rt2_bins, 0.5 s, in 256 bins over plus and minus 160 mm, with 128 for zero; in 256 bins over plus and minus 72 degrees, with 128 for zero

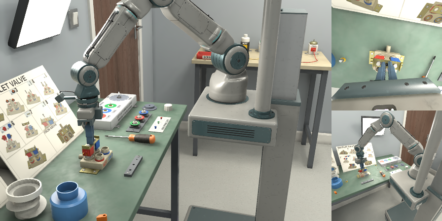R 457 394 85, 0 1 -100, 29 -96 -1, 7. Base. Camera -77 1350 603, 26 -90 -36, -96 -28 0

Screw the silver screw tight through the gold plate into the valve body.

0 128 128 128 127 128 47 255 128 128 128
